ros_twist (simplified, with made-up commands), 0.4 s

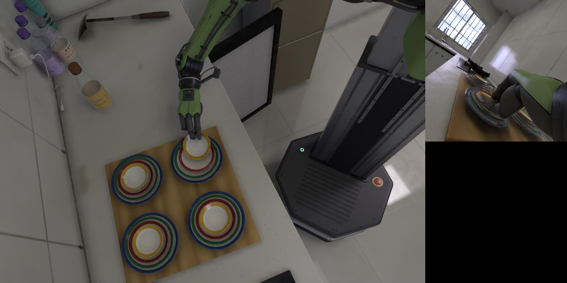R 299 -466 466, 56 30 -78, 69 36 63, 0, tips 16 36 123, 23 49 125, 6 50 124, -10 41 59. Base. Camera 570 -157 1254, -31 -29 -90, -48 87 -11

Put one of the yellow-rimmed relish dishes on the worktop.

twist: {linear: {x: 0.019, y: 0.107, z: 0.083}, angular: {x: 0.19, y: -0.30, z: 0.34}}
gripper: {position: 0.000}
thumb: {thumb_x: -0.001, thumb_y: 0.008, thumb_z: -0.004}
index: {index_x: 0.000, index_y: -0.003, index_z: -0.001}
middle: {middle_x: 0.000, middle_y: -0.004, middle_z: -0.001}
ring: {ring_x: 0.000, ring_y: 0.001, ring_z: -0.002}
cmd_vel: {linear: {x: 0.000, y: 0.000}, angular: {z: 0.000}}
